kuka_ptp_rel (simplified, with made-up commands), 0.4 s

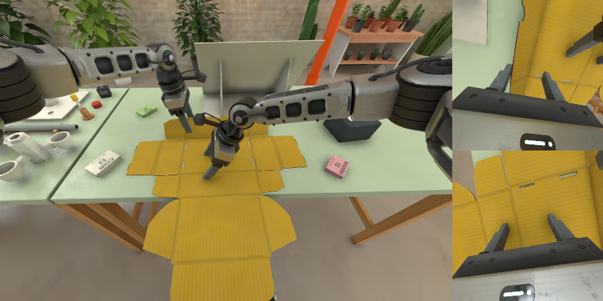R joints 90 17 -111 90 -75 43 -29, 433 57 18, -3 48 -88, 100 6 0, 80. L joints 93 22 -106 59 -70 73 -54, 572 125 67, -1 -20 -98, -100 -4 2, 62. Torso joints 316. Base. Head 0 48. Camera 117 0 428, 67 0 -74, 0 -100 0

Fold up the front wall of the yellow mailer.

R: PTP_REL {A1 0.03, A2 -0.01, A3 -0.02, A4 0.04, A5 -0.03, A6 -0.01, A7 0.06}
R: GRIP(80.0)
L: PTP_REL {A1 0.34, A2 8.40, A3 1.86, A4 12.62, A5 1.05, A6 -4.17, A7 3.15}
L: GRIP(40.3)
SET_base({forward -0.3, left 0.0, turn_left 0.01})
